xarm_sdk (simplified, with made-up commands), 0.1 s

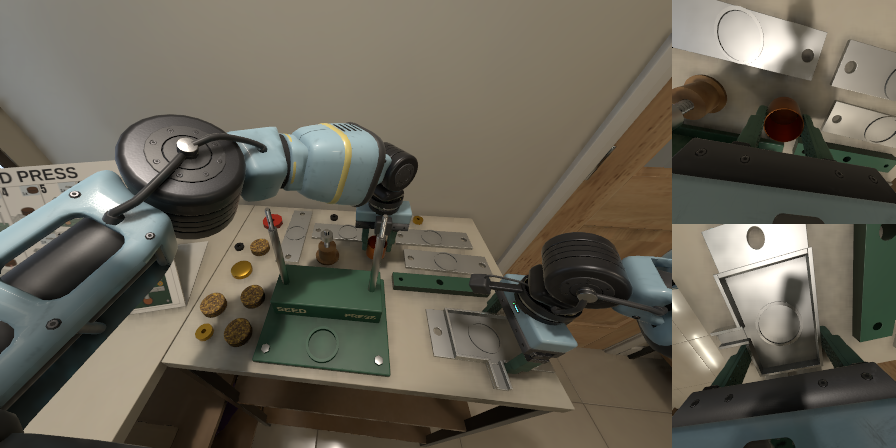R 395 -282 13, 0 -1 -100, 100 -4 0, 90. L 577 -58 46, 0 0 -100, -1 -100 0, 47. Base. Head 5 42. Camera 201 7 448, 74 7 -67, 9 -100 0
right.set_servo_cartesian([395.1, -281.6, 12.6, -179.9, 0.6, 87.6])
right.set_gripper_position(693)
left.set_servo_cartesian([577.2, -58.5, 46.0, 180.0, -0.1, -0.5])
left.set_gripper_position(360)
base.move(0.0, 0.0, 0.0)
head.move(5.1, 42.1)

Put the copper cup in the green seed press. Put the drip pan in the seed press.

right.set_servo_cartesian([395.1, -281.6, 33.6, -179.9, 0.5, 87.6])
right.set_gripper_position(541)
left.set_servo_cartesian([576.2, -58.6, 68.0, 180.0, 0.0, -0.5])
left.set_gripper_position(347)
base.move(-0.1, 0.0, 0.0)
